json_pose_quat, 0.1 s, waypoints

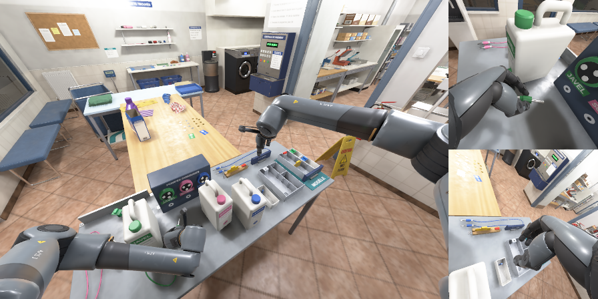R 656 -131 1268, 0 -1 -100, 97 -23 0, 34, tips 17 22 124, 26 72 124, 6 72 124, -13 40 67. L 416 224 990, 65 9 -75, 45 -85 28, 1, tips 15 -34 123, 25 -59 124, 6 -45 64, -14 -43 57. Base. Camera 136 3 1688, 77 4 -63, 4 -100 0
{"right": {"position": [0.656, -0.131, 1.268], "rotation": [0.001, 0.785, 0.619, -0.004], "gripper": 0.034, "thumb": [0.017, 0.022, 0.124], "index": [0.026, 0.072, 0.124], "middle": [0.006, 0.072, 0.124], "ring": [-0.013, 0.040, 0.067]}, "left": {"position": [0.416, 0.224, 0.990], "rotation": [0.054, 0.897, 0.269, 0.346], "gripper": 0.001, "thumb": [0.015, -0.034, 0.123], "index": [0.025, -0.059, 0.124], "middle": [0.006, -0.045, 0.064], "ring": [-0.014, -0.043, 0.057]}, "base": [0.000, 0.000, 0.000]}

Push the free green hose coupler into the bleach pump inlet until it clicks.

{"right": {"position": [0.657, -0.130, 1.268], "rotation": [-0.001, 0.790, 0.613, -0.004], "thumb": [0.017, 0.021, 0.123], "index": [0.026, 0.073, 0.124], "ring": [-0.013, 0.041, 0.065]}, "left": {"position": [0.476, 0.252, 0.983], "rotation": [0.061, 0.835, 0.418, 0.352], "gripper": 0.000, "thumb": [0.019, -0.052, 0.117], "index": [0.023, -0.042, 0.117], "ring": [-0.013, -0.043, 0.057]}}
